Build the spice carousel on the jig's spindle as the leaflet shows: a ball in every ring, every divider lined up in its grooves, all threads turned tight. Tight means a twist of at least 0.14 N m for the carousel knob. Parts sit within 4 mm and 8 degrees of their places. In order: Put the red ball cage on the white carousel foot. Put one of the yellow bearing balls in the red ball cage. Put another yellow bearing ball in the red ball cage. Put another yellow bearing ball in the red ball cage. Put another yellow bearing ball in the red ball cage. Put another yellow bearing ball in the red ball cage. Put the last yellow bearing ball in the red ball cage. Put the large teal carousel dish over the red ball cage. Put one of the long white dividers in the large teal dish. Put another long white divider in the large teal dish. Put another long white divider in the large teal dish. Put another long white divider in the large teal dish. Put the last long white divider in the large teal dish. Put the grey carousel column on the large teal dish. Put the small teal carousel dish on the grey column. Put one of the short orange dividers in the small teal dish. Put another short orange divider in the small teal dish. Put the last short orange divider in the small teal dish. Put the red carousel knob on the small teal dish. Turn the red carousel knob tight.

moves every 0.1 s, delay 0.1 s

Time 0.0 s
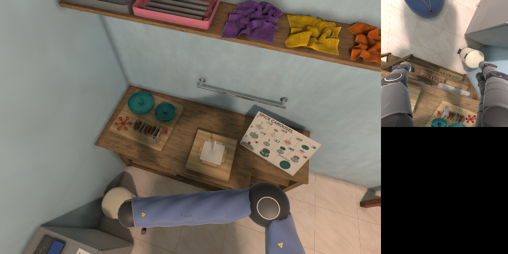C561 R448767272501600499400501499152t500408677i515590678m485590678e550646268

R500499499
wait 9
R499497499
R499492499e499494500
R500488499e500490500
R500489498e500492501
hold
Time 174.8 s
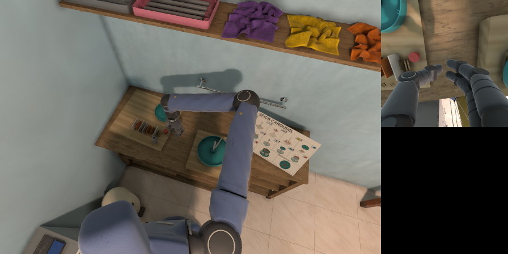C561 R465814412505600497588495453006t500485676i515514678m485514678e552681380

R443506513501497501500
R444504514501496501500
R446503514501496501500
R456505511502497501500
R468509508502498501500
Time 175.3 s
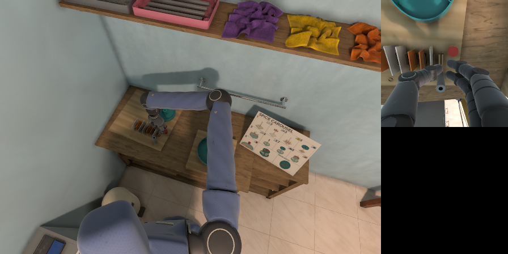C561 R437817419504600498591496459006t500485676i515514678m485514678e525686384

R482511505
R493510502
R498506499
hold
R499499499500499500500
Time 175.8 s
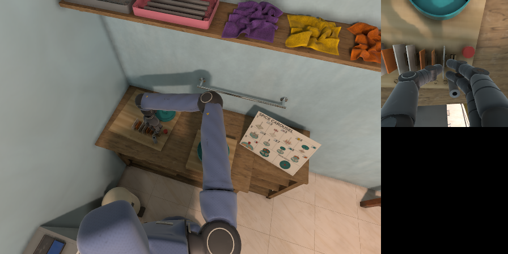C561 R432822421503600499591497459006t500485676i515514678m485514678e520690384

hold
hold
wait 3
R500499499
hold
hold
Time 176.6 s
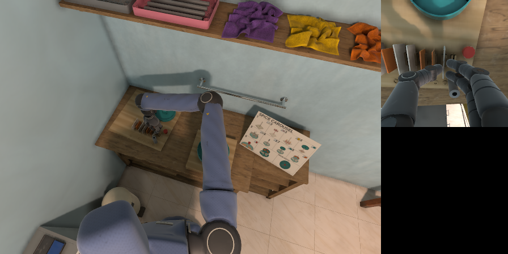C561 R432822421503600498592497460006t500485676i515514678m485514678e520690384

hold
R500505500
R500511501
R500513501
R499509500e495507500
R499504499e496503500
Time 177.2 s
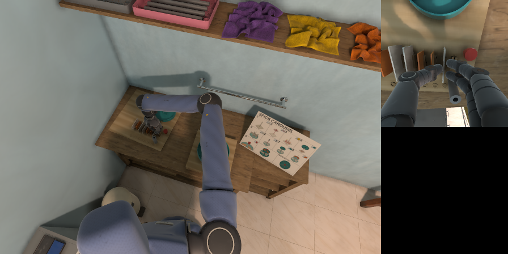C561 R432827422503600498592496460006t500485676i515514678m485514678e519693384

R500500499
hold
hold
R499499499
Rt500505500i500495500m500495500
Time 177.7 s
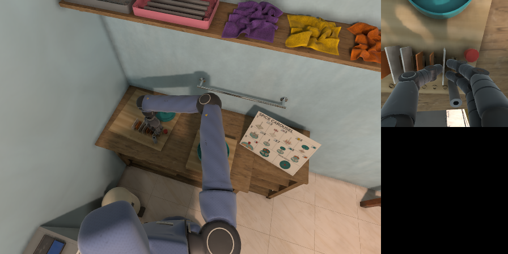C561 R432828422503600498592497460006t500485676i515514678m485514678e519693384

hold
Ri500495500m500494500
Rt500501499i500499499m500499499
Rt500505498i500496498m500496498
Rt500510495i500493496m500493496
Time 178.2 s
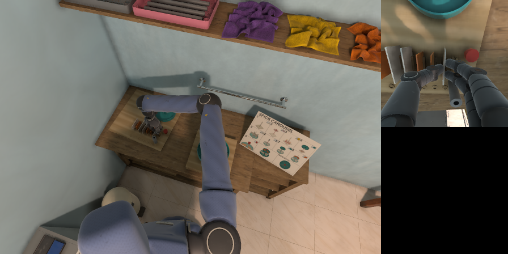C561 R432828422503600498592497460000t500487677i515510678m485510678e519693384

Rt500511495i500492496m500491496
Rt500511495i500491496
Ri500492497
hold
hold
R499489499
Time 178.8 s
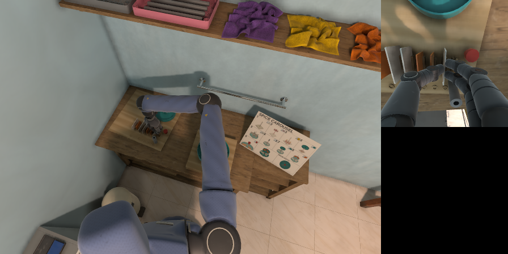C561 R432828422503600498592497460000t500489676i515510678m485510678e519693384

R502479498501499501500
R515474495501495502500
R531477491501491503500
R542482489501488505500
R549487487501486506500
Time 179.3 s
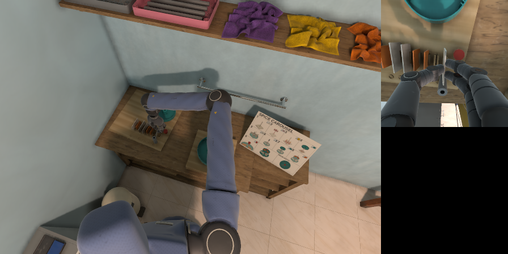C561 R444817419498600501596502471000t500489676i515510678m485510678e537684383

R551488486501486507500e567490487
R551486485500486507500e567488483
R550485485500486507500
R549484485500486507500
R550483485499486507500
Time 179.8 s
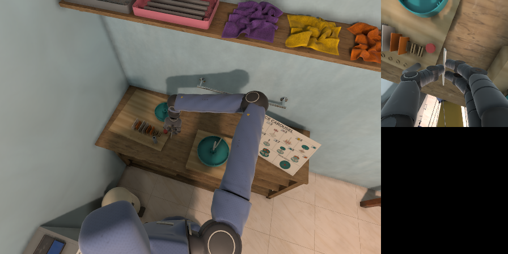C561 R471810411485599501599515498000t500489676i515510678m485510678e574678372

R550483486499487507500
R549484486499487507500
R550484485498486507500e553495466
R549485486498485507500e547493466
R549487486497485506500
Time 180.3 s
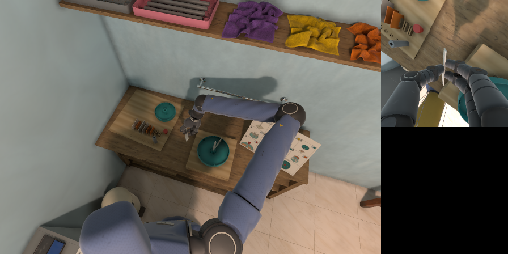C561 R498802403472596494593528523000t500489676i515510678m485510678e605674354

R550490486497484505500
R549491487497484505500
R548494487497484504500
R544497488497485503500
R537501490497487503500e510498489
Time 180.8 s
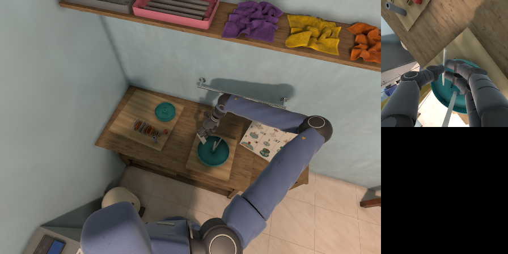C561 R524798396467592481580538547000t500489676i515510678m485510678e621674339

R528505493498490502500
R515509496498494500500
R506510498
R501507499
hold
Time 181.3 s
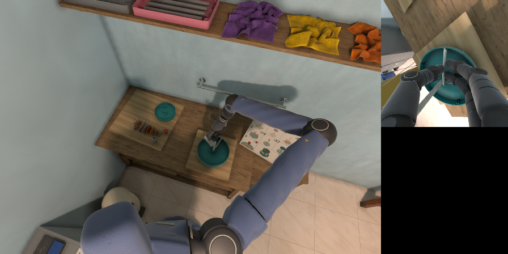C561 R532803394467591475574542553000t500489676i515510678m485510678e623674337

hold
hold
hold
R499499499
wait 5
R498500498
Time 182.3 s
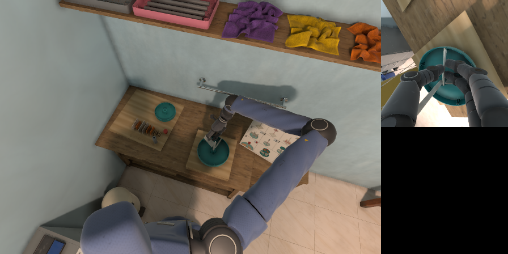C561 R532803394467591475574541553000t500489676i515510678m485510678e622674338

R497503497500500499500
R498504497
R499503498
R499502498
R499501498501500498500
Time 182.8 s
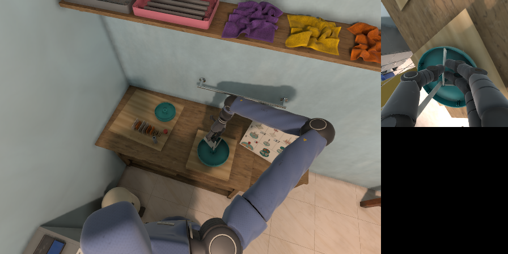C561 R532805393468591475574541553000t500489676i515510678m485510678e622675338

R498499498504500496500
R496497497507499492500
R494497495508500489500
R492497494509500487500
R492498494509500487500
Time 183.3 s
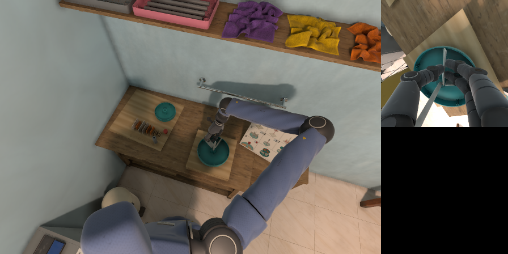C561 R530805392483597486579522557000t500489676i515510678m485510678e619672341

R493499495509500488500
R493499495509499488500
R494500494508499489500e487504513
R494501495508500490500e489508512
R496503496506500493500
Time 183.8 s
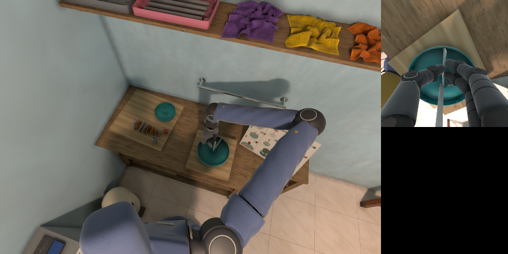C561 R528806390503600501581496559000t500489676i515510678m485510678e611670348

R497503497503500497500
R499504498
R500504499
R499503499
R499503499
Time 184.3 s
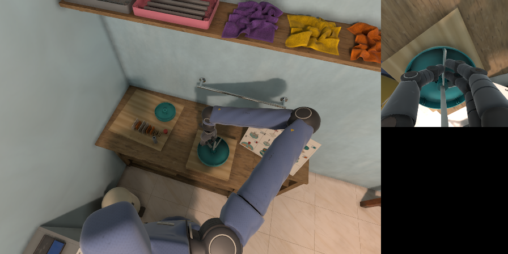C561 R528809390506600504581493559000t500489676i515510678m485510678e609672350

R499502499
hold
hold
hold
hold
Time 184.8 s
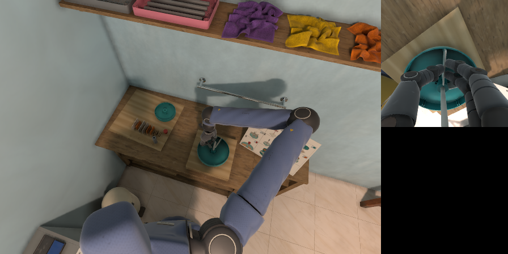C561 R528810390506600504581493559000t500489676i515510678m485510678e609672350

hold
hold
Rt500505498i500496499m500496499
Rt500499500i500501500m500501500
Rt500498500i500502500m500502500
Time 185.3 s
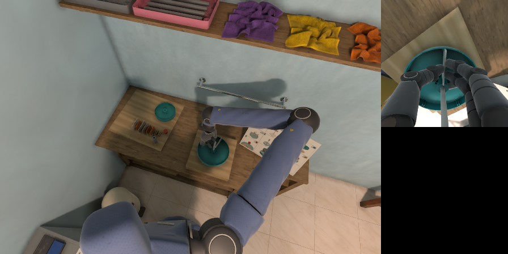C561 R528810390506600504581493559000t500488676i515510678m485510678e609672350

Rt500497500i500503500m500503500
Rt500496500i500504500m500504500
Rt500497500
Rt500498500m500503500
Rt500499500i500502500
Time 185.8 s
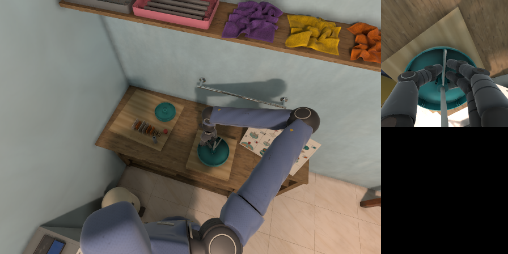C561 R528810390506600504581493559008t500484676i515515678m485515678e609672350

Rt500499500
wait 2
R499489499
R497479500t500503499i500497499m500497499
R485476504500503500500t500502500i500498500m500498500
R471481508500506500500t500503499i500497499m500497499
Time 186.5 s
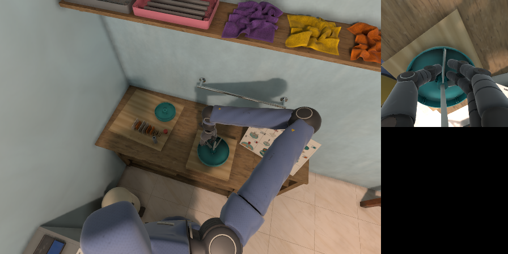C561 R527804390506600504581493558008t500484676i515515678m485515678e608669350

R458492513499509500500t500506498i500495498m500495498e463495527
R449500517499511500500t500501500i500499500m500499500
R447505518500511500500t500503499i500498499m500497499
R448505517501511500500t500496502i500502502m500503502
R449505516501511500500i500502501e452508526
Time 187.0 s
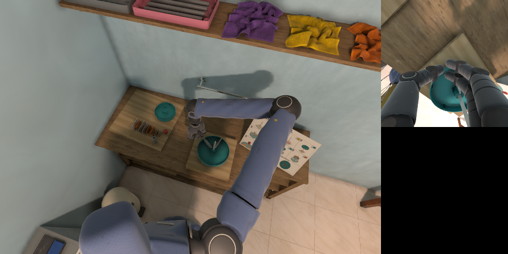C561 R502803399507600502590493543001t500488675i515512677m485511677e585669366

R448504517500511501500e453508523
R446505517500511501500m500501500e451512522
R447505517501511500500e453511519
R447505517501511500500
R448505518501511501500
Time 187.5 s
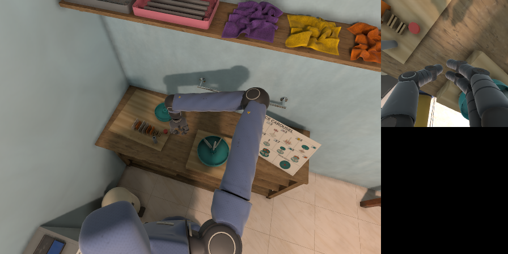C561 R474807409507600500597493522007t500485677i515514678m485514678e557674378

R448504518501511501500
R448505517501511501500
R448505517501511500500
R448505517501512500500
R447505517501512501500
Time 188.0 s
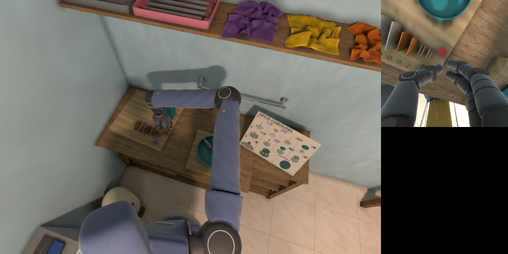C561 R446810419507600499600493501007t500485677i515514678m485514678e529682383

R448506517501511501500e441505501
R448506517501511500500e437499498
R446503518502511500500e438507496
R447505517501511500500e441518494
R449505518501511501500e440520490
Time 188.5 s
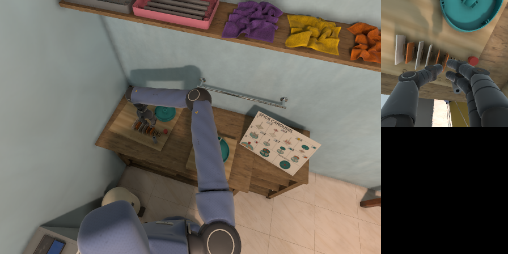C561 R417813430506600498598493480007t500485677i515514678m485514678e496686382

R451507517502510500500
R454505516502510500500
R462508511501508500500
R472511509501506500500
R484511505502504500500
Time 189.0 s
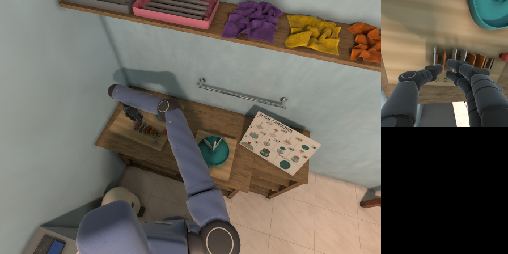C561 R393818439506600496592493462007t500485677i515514678m485514678e465697373

R495510501
R501506500
hold
R501500499
hold
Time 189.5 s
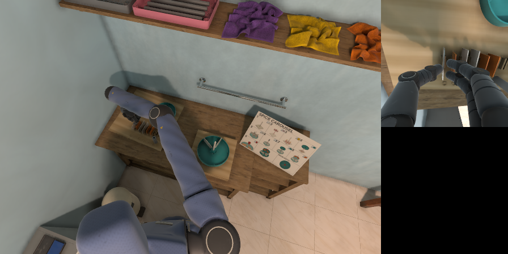C561 R391822440506600498591494460007t500485677i515514678m485514678e463700372

hold
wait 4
R501499498
hold
hold
hold
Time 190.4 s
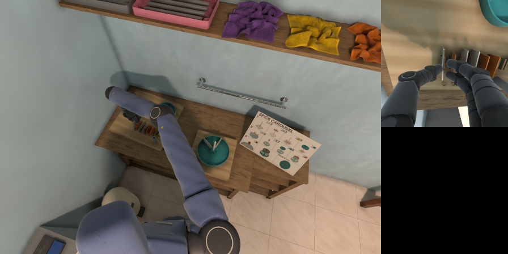C561 R391822440506600498591494460007t500485677i515514678m485514678e463700372

R500505498
R499511497
R499512497
R499508499500500501500
R500504499
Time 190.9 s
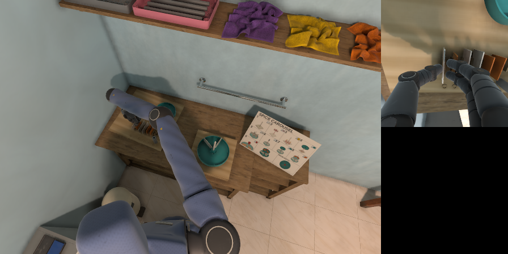C561 R390827439505600497592494460007t500485677i515514678m485514678e462703371

R501501498
hold
hold
Rt500504500i500497501m500497501
Rt500505500i500496501m500496501
Rt500505500m500496500
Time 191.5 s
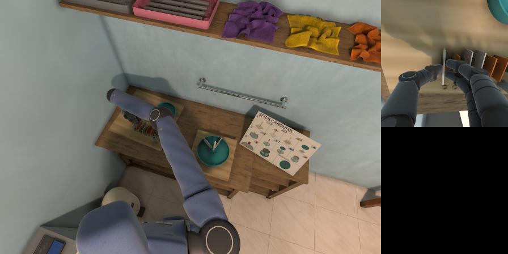C561 R390827439505600497592494460001t500487677i515511678m485511678e462703371

Rt500501499i500499499m500499499
Rt500504498i500496498m500496498
Rt500509496i500493497m500493497
Rt500511495i500492496m500491496
hold
Rt500511495i500491496
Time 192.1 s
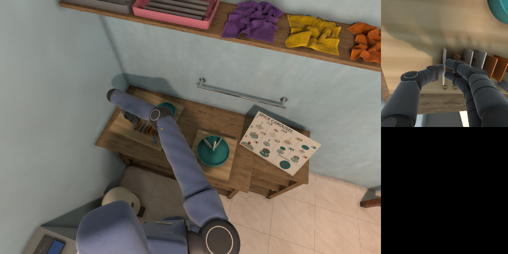C561 R390828439505600497592495460000t500489676i515510677m485510678e463703371

hold
hold
R500488498
R501477498500501499500
R509469495499507498500
R518467491498515497500e512481507
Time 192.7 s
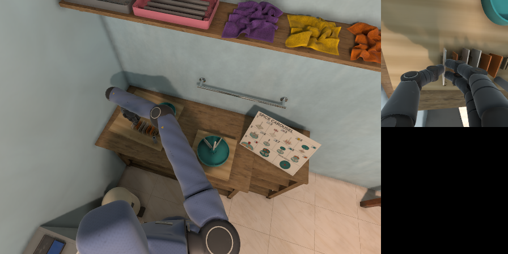C561 R392820439506600497590493456000t500489676i515510677m485510678e465698373

R526469488497521496500e516476508
R531472486496524495500e516473506
R537475485495523495500e523471508
R543479485495521496500e530472508
R549484485495518496500e539476509
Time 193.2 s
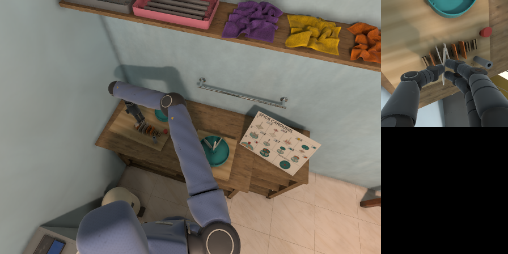C561 R409806432510599488565484425000t500489676i515510677m485510678e482681378

R552486485495516497500e542478508
R554488485495514497500e543479506
R556490485495513497500e547485505
R556491485495512498500
R556492486495511498500
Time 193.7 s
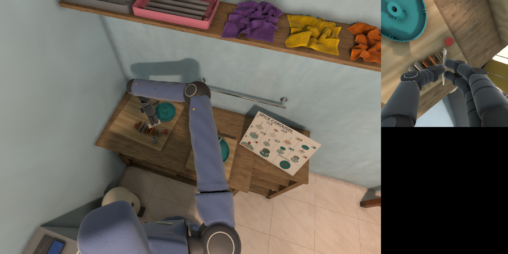C561 R438800424510597479543477413000t500489676i515510677m485510678e510669382

R557493486496511498500
R556494486496510498500e550495498
R557494486496509498500e544486495
R557493486495509499500e544486493
R557493486495509499500
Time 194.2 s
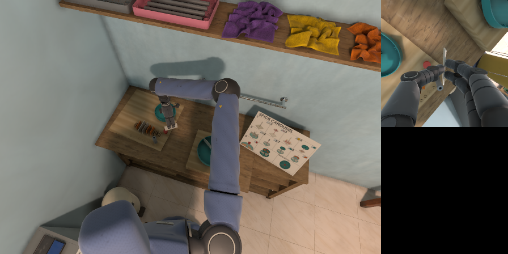C561 R469797416508595471526470408000t500489676i515510677m485510678e540663380

R557494487496509499500
R558495487496509499500
R556494486496509499500
R556494485496510499500e545499485
R556494485496510499500
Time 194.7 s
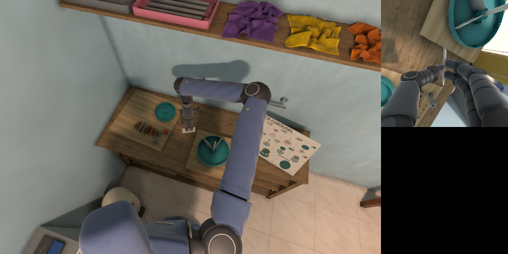C561 R500794409503593464509464407000t500489676i515510677m485510678e569662372

R555494484496509499500
R555496482495509499500
R554497481495510499500
R554498479495510500500e541504477
R552499475495510500500e540504475
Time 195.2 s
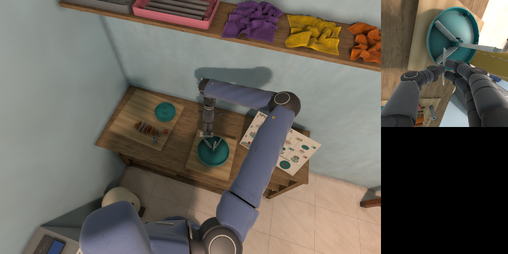C561 R531793399495590457492457410000t500489676i515510677m485510678e595663359

R548501472494510500500e538507475
R541506466493511500500
R535510464493511501500
R527514467494509501500
R518514475496506501500
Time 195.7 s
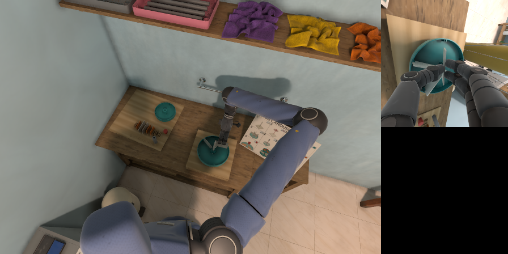C561 R552797381485585449476447419000t500489676i515510677m485510678e616669343

R509514486497503500500
R502512494
R499506499
R499501499
hold
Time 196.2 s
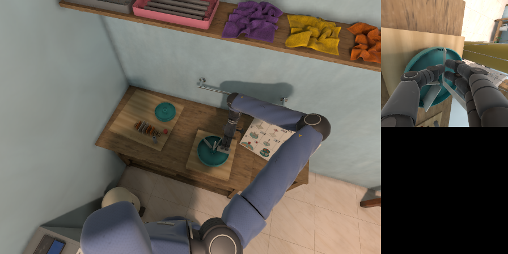C561 R554803378483583447474445421000t500489676i515510677m485510678e618673342

hold
hold
hold
R499499499
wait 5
R498498499
hold
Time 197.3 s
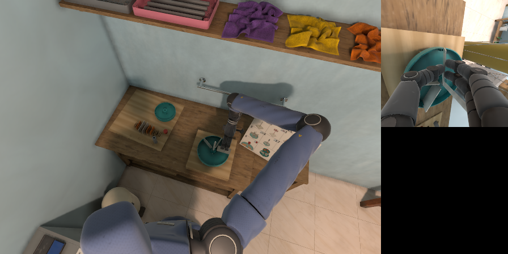C561 R554803378483583447474445421000t500489676i515510677m485510678e618673342

hold
hold
R498499499501501500500
R497501499
R496503498501502501500
R496503499
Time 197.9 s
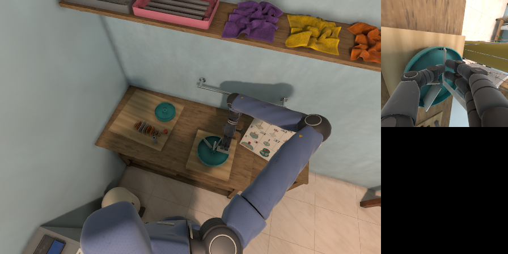C561 R553803378483584448473445421000t500489676i515510677m485510678e619674341

R498503499e497501503
R499502499502500500500
R499500499503500499500
R499498496506500498500
R498497494511500496500
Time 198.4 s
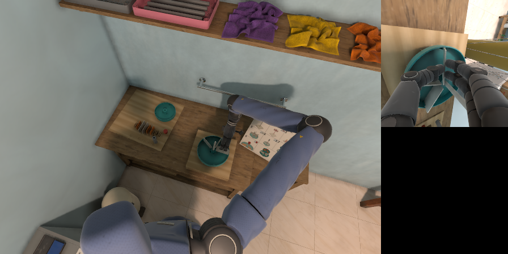C561 R553805378482585451472448419000t500489676i515509677m485510678e620673340

R497496492514500495500
R496496492515500496500
R496497492515500496500
R496499492514501495500
R496499493513501495500e515508483
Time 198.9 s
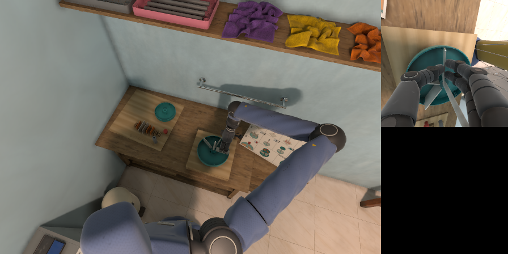C561 R552805375490596474469473409000t500489676i515509677m485510678e630673328

R496500493513500495500i500492497m500491496e513513485
R497502494511500496500e509511489
R498503496507499498500
R499503498
R499504499
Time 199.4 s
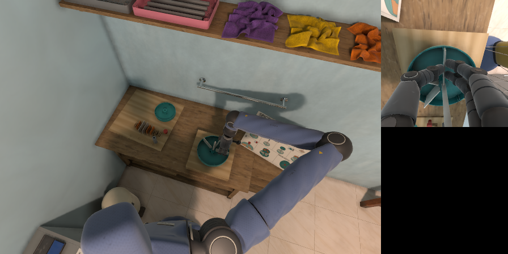C561 R551807373497600492468492406000t500489676i515509677m485510678e634677324

R499504500
R499504499
R499503499
hold
hold
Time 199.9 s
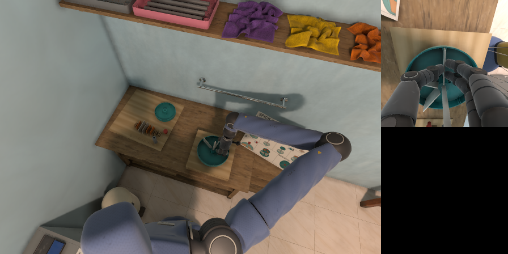C561 R551809373497600492468491406000t500489676i515509677m485510678e634678324

R499499499500499499500t500510496i500493498m500491497
Rt500505498i500497499m500496499
R499499499500500500500t500499500i500500499m500501500
Rt500498500i500501500m500502500
Rt500497500i500503500m500503500
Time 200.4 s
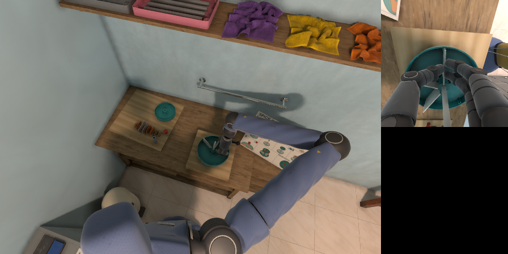C561 R551809373497600492469491405000t500488676i515510678m485511678e633678325

Rt500497500i500504500m500504500
Rt500497500
Ri500503500
Rt500498500
Ri500502500m500501500
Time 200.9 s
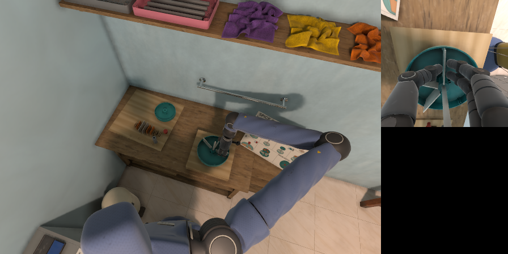C561 R551809373497600492469491405009t500483676i515515678m485515678e633678325

hold
hold
R499496499m500499500
R499488499t500501500i500499500
R500479501500501500500t500505498i500497499m500496498
R502475511500507500500t500501500i500499500m500499500
